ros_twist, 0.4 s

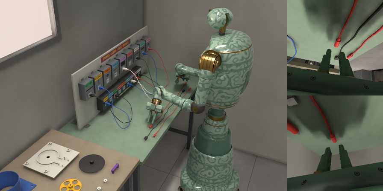R 362 -333 47, -2 -65 -76, 100 -2 -1, 21. L 364 343 47, 0 64 -77, -100 -1 0, 21. Base. Camera -362 1931 1290, 38 -77 -51, -90 -44 0

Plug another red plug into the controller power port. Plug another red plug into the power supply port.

right_twist: {linear: {x: 0.000, y: -0.006, z: -0.062}, angular: {x: 0.01, y: -0.02, z: 0.02}}
right_gripper: {position: 0.021}
left_twist: {linear: {x: -0.002, y: 0.002, z: -0.062}, angular: {x: 0.00, y: 0.00, z: -0.02}}
left_gripper: {position: 0.021}
cmd_vel: {linear: {x: 0.000, y: 0.000}, angular: {z: 0.000}}
